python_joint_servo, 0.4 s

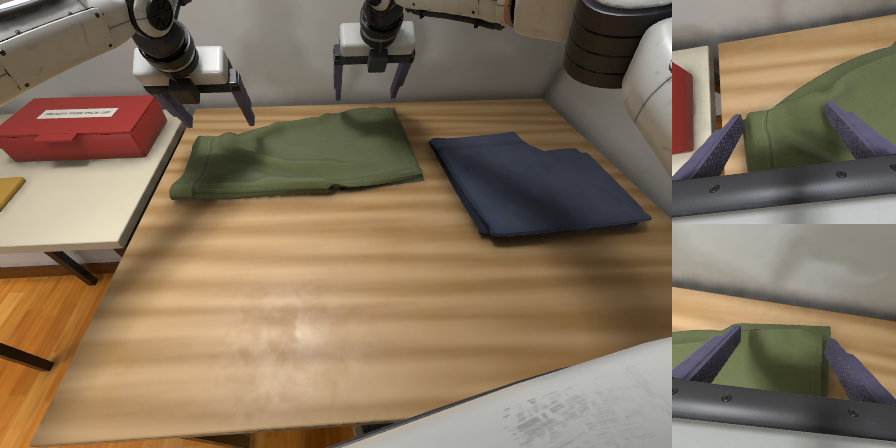R joints 106 19 -120 45 -81 59 -141, 755 -267 851, 50 -12 -86, -21 -98 1, 116. L joints 96 8 -92 49 80 -66 31, 726 58 852, 50 -11 -86, -22 -98 0, 114. Torso joints 197. Base. Head -16 50. Camera 144 -21 1162, 62 -18 -77, -27 -96 0
right.servo_j([1.850, 0.330, -2.095, 0.783, -1.414, 1.036, -2.463])
right.gripper.move(0.116)
left.servo_j([1.681, 0.148, -1.605, 0.859, 1.397, -1.159, 0.540])
left.gripper.move(0.114)
torso.move(0.197)
base.move(0.000, 0.000, 0.000)
head.move(-0.278, 0.872)

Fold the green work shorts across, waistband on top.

right.servo_j([1.852, 0.308, -2.089, 0.768, -1.408, 1.051, -2.461])
right.gripper.move(0.096)
left.servo_j([1.724, 0.200, -1.653, 1.024, 1.402, -1.170, 0.666])
left.gripper.move(0.096)
torso.move(0.196)
